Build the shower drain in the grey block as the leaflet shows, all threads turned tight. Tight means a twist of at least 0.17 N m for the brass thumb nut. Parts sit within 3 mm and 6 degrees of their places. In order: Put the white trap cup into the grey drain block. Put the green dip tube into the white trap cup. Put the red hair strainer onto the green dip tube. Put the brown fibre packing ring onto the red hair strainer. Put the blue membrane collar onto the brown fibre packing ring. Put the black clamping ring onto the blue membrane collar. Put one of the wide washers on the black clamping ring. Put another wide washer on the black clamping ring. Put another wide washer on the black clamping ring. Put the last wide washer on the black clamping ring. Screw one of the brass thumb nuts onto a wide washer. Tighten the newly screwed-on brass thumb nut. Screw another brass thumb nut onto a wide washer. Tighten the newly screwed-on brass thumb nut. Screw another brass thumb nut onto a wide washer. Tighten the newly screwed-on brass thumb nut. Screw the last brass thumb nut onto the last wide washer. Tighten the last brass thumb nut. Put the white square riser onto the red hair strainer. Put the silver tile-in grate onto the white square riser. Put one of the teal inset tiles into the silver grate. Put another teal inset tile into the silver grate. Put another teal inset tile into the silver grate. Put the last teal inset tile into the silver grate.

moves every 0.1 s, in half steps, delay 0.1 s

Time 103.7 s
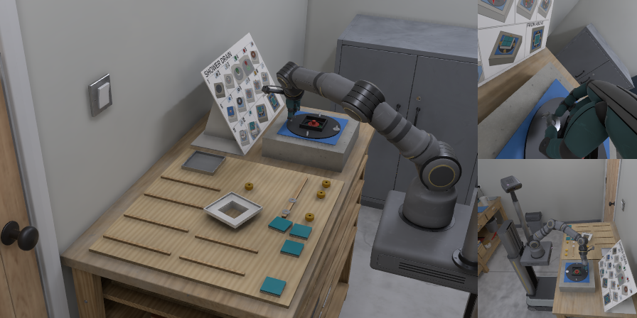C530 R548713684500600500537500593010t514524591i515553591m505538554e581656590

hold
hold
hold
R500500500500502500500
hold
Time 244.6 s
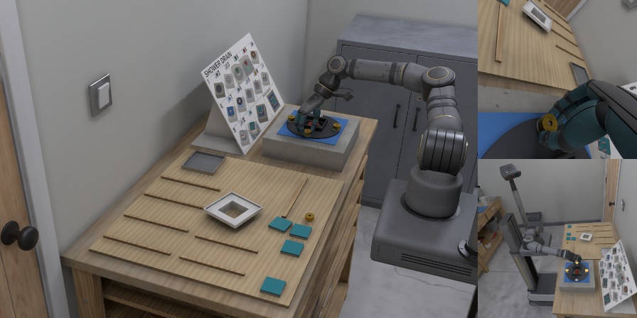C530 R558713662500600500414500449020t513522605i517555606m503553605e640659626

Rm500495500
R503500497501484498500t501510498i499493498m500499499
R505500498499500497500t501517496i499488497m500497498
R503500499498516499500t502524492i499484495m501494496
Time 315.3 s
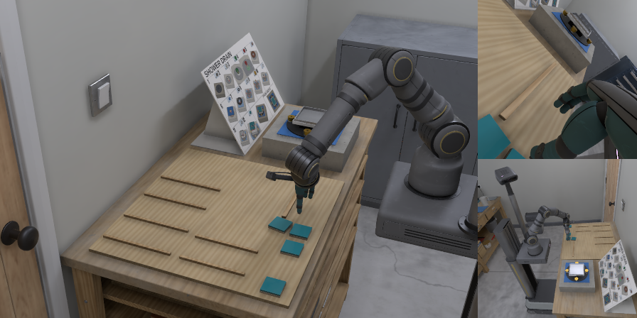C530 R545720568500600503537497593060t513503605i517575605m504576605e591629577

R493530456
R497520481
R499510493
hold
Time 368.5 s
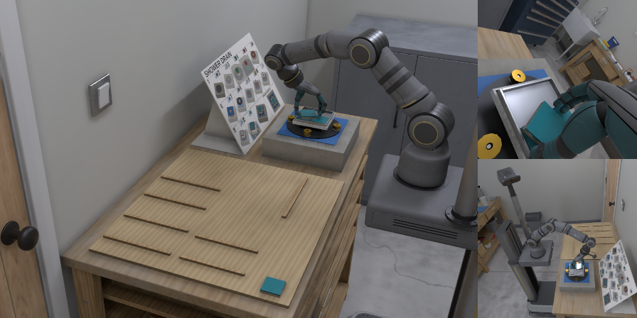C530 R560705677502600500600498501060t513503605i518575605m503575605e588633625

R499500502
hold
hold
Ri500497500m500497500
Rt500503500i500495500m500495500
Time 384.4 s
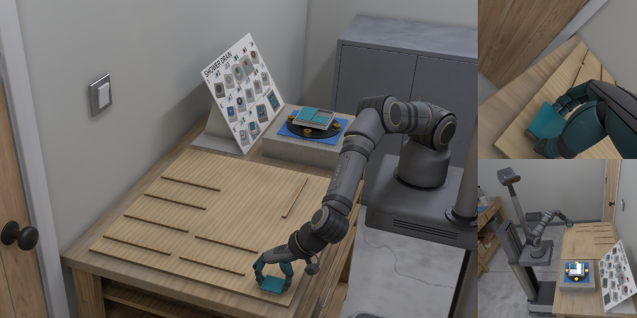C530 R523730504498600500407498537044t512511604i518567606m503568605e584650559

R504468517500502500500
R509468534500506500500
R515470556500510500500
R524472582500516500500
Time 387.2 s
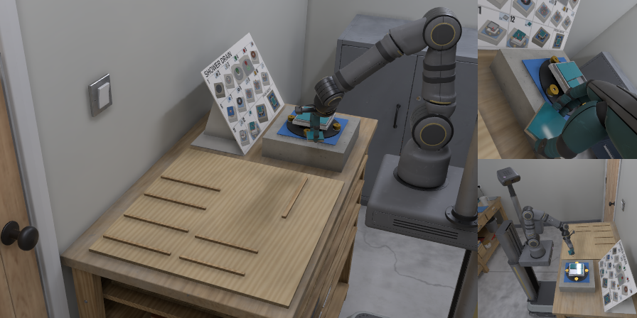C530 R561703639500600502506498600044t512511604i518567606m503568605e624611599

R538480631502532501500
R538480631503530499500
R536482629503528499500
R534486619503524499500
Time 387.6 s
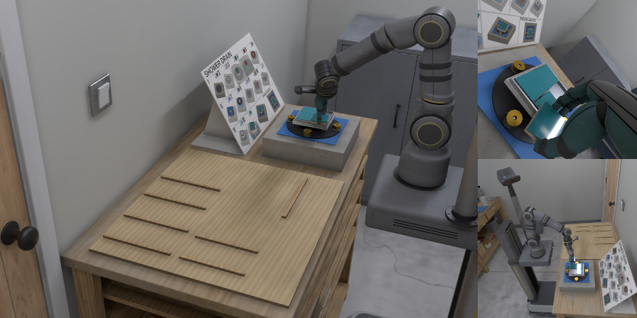C530 R567700662500600502525498597044t512511604i518567606m503568605e621611602

R530494604502518501500
R524506582500514500500
R516516559500510500500
R508524536
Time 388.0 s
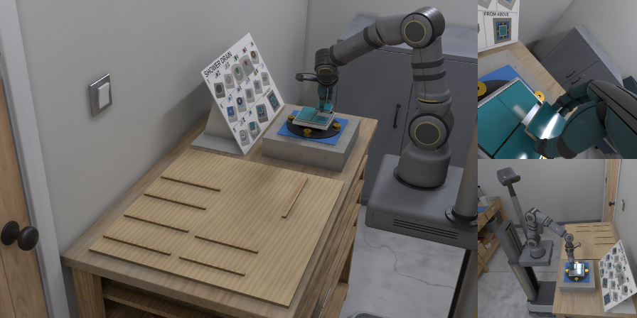C530 R572699679500600502535498594044t512511604i518567606m503568605e616612607

R504528517502504501500
R499520506
Rt502510499
R500502500
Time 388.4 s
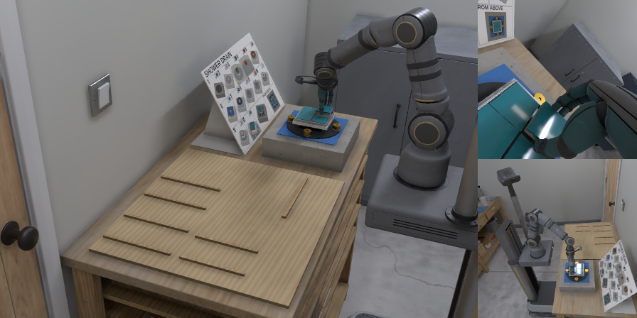C530 R573704682500600502538498593044t512511604i518567606m503568605e612614610

hold
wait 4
R498500499
hold
Rt499510499
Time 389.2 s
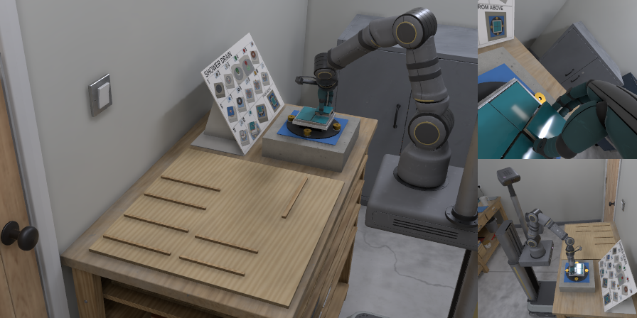C530 R573704682500600503538498593044t514511604i518567606m503568605e612614610

hold
hold
hold
R502502501498498499500
R502504501498496499500
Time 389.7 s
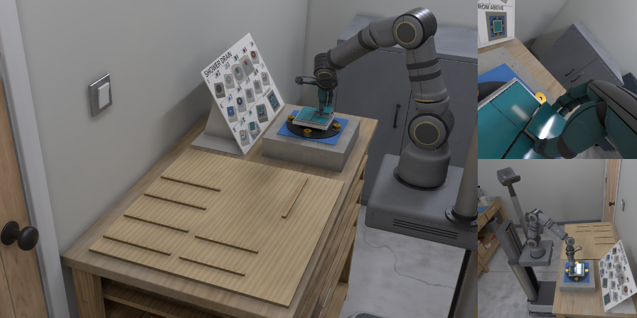C530 R573704682500600503538498593044t512511604i518567606m503568605e612614610

R501504503
R501504503
R499504502
R500506500
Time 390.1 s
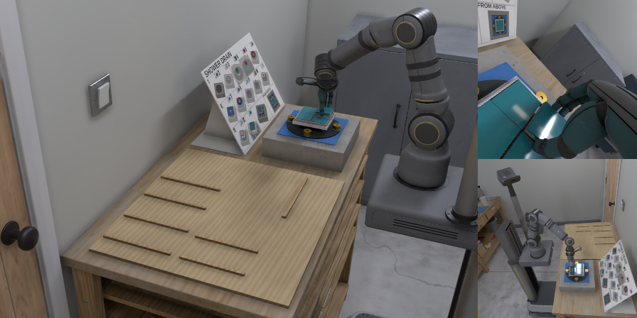C530 R573705682500600502536498593044t512511604i518567606m503568605e612614610

hold
R500504500
hold
hold
Rt501505500i500497500m500498500
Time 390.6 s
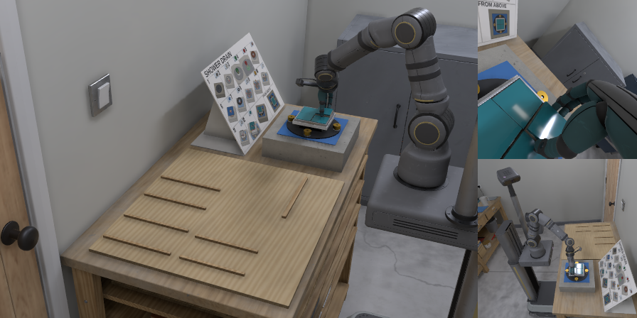C530 R573705682500600502536498593044t512511604i518567606m503568605e611614610

Rt499500500i500499500m500499500
Rt500499500i500501500m500501500
Rt500498500i500502500m500502500
Rt500498500i500503500m500503500
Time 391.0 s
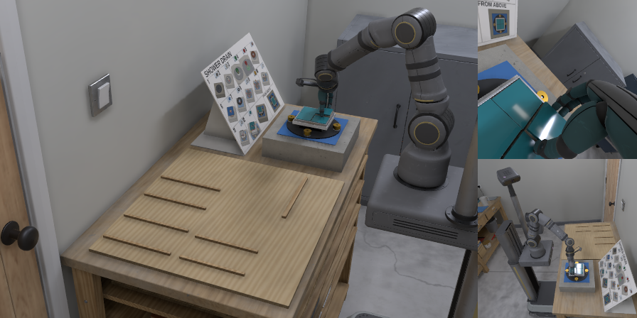C530 R573705682500600502536498593046t512510604i518569606m503569605e611614610

Rt500497500i500503500m500503500
Rm500502500
Rt500496500
hold
Rt500497500
hold
Rt500498500
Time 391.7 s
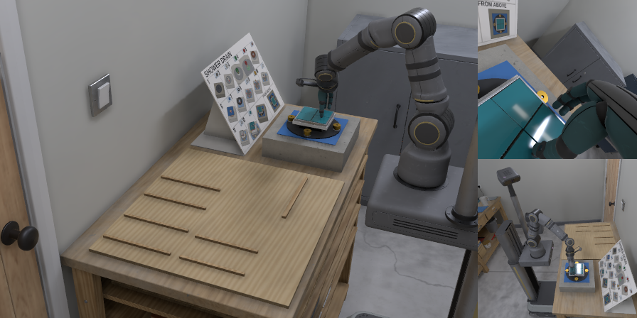C530 R573705682500600502536498593053t512506604i518572606m503572605e611614610

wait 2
R499494502t500492500i500506500m500506500
R499486502t500485499i500512500m500512500
R499476502t500485499i500512500m500513500
R500470500t500493500
R500458500i500503499
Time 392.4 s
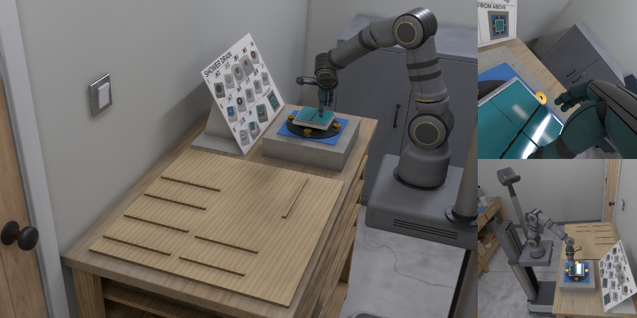C530 R573704682500600502536498593077t512493604i518583606m503582605e612614610

R503446497t500502501
R510430487
R523422473
R535422454
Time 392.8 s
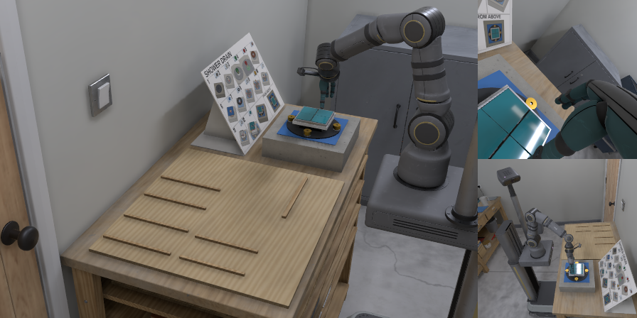C530 R574695682500600502536498593080t512492604i518583606m503586605e617612607

R546428439
R550438434
R551450437
R542464448
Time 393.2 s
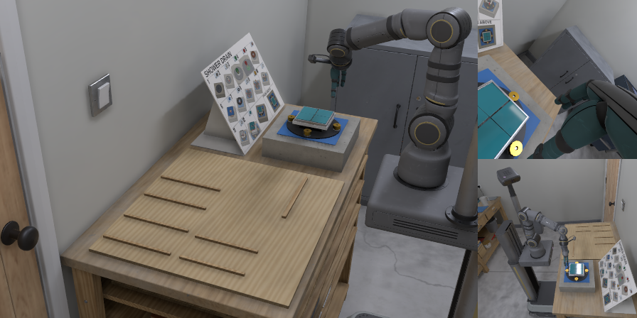C530 R581682672500600502536498593079t512493604i518582606m503586605e632610599

R529476462
R515486480
hold
hold
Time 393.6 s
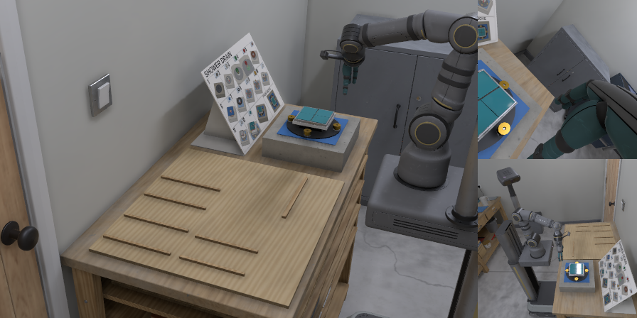C530 R587677665500600502536498593079t512493604i518582606m503586605e641611594

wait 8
R500500500
hold
hold
hold
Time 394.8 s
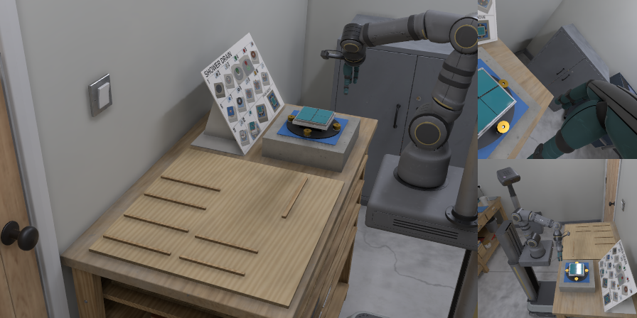C530 R587677665500600502536498593079t512493604i518582606m503586605e642611594

hold
hold
hold
hold
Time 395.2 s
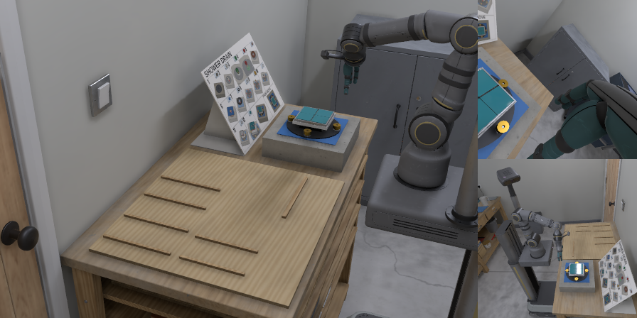C530 R587677665500600502536498593079t512493604i518582606m503586605e642611594

done
